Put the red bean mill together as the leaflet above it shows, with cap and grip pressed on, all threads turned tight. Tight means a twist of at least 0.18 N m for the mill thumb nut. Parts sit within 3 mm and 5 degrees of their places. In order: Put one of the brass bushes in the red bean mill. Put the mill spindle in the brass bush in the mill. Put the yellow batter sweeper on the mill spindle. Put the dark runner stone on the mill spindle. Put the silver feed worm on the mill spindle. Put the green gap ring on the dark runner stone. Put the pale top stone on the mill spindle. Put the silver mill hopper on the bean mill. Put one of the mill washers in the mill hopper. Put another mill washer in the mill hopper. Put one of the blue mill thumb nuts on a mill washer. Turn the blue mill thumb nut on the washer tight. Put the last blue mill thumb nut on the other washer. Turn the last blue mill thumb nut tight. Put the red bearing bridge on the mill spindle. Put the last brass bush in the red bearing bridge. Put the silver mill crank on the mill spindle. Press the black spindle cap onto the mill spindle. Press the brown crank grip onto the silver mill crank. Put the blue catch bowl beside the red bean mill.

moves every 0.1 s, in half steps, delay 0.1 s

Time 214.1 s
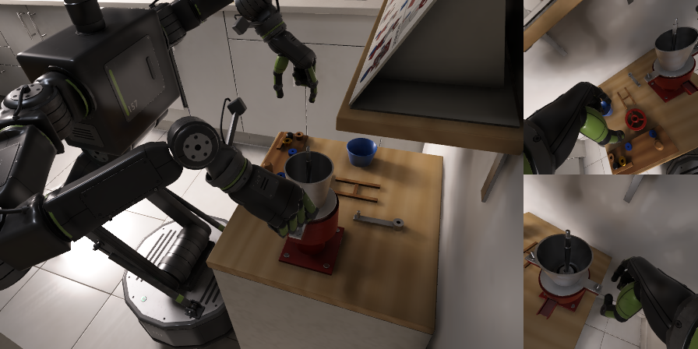C543 R496617354507598519593500464016t517525606i517568608m506544574r490540566l478539560e401585321 L507612438495599489409499541039t515491625i515417626m506457574r490460566l479461560e494564531

R440418474499500502500 L492600539505508496500t500499499i500502499r500500499l500500499e496548526
R442418475499500502500 L492600539507506498500t501494499i501507499m500500497r500500497l500500498e497550525
R445422477 L492600539508506496500t500502500i500502500m500500501r499500500l500501500e496548522
R454438481499500502500 L492602539506508495500t500497500i500506500m500500499r500499500l501500500e493550520
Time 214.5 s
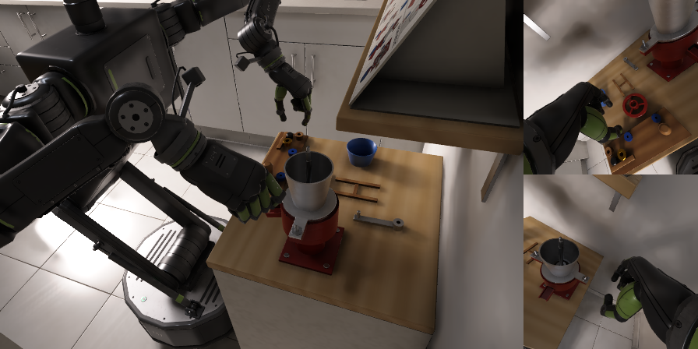C543 R483600348507598518593499464016t517525606i517568608m506544574r490540566l478539560e391579320 L506633446497600495411499546026t515482624i515425625m506457574r490460565l478461559e493574537

R468456486 L491596536506508495500i499499500m500500502r500500502l500500501e494544515
R483474493499500502500 L493576530505506496500t500495499i500503499m500499500r501500500e496536512
L496556522504504498500t500499500i500498500m500500501r500500501
R499496502 L498530513
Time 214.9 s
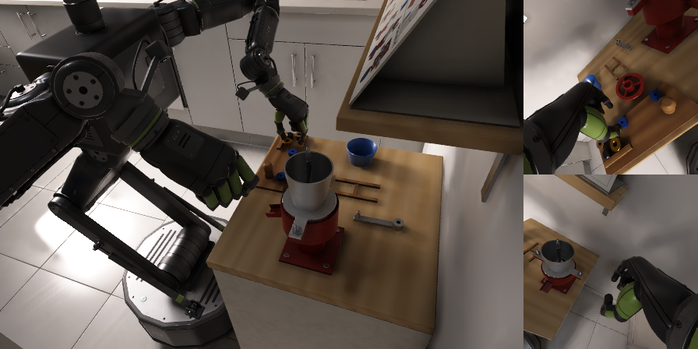C543 R476590345507598517593500464016t517525606i517568608m506544574r490540566l478539560e386577319 L504654453500600500414500551021t515479624i515429625m506457574r490460566l478461560e492584540

L498510506
hold
hold
hold
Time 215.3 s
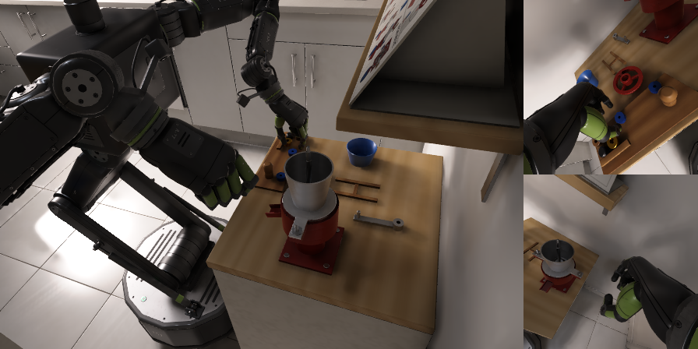C543 R476590345506598517593500464016t517525606i517568608m506544574r490540566l478539560e387577319 L504658455500600500414500552022t515479624i515427625m506457574r490460566l478461560e491586541

hold
hold
hold
L499498502
L500498503
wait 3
L500514503
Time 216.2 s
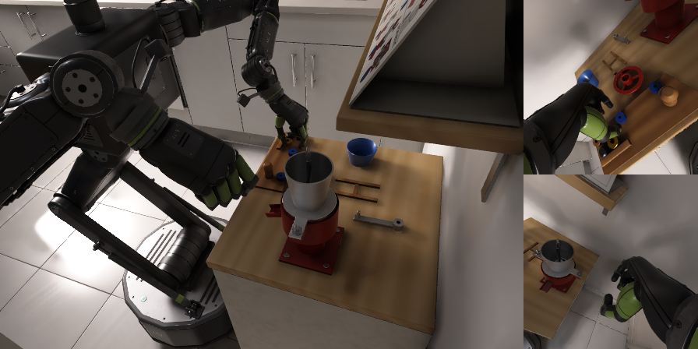C543 R476590345506598517593500464016t517525606i517568608m506544574r490540566l478539560e387577319 L505658455500600500414500552022t515479624i515427625m506457574r490460566l478461560e491586541

L502530504
L502536504
L502528501
L499516502
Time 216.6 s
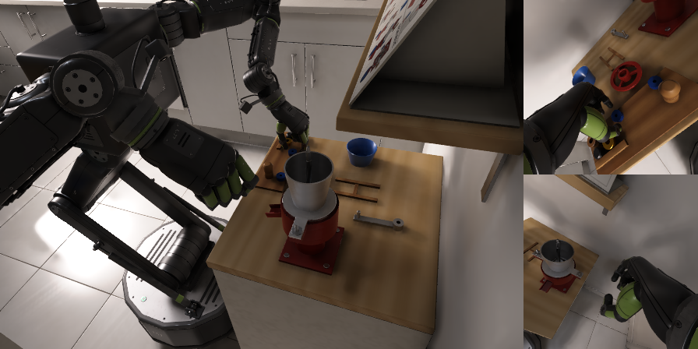C543 R476590345506598517593500464016t517525606i517568608m506544574r490540566l478539560e387577319 L505664455500600501414499552022t515479624i515427625m506457574r490460566l478461560e491589541

hold
hold
Lt500496500i500504500
hold
Lt500496500i500504500
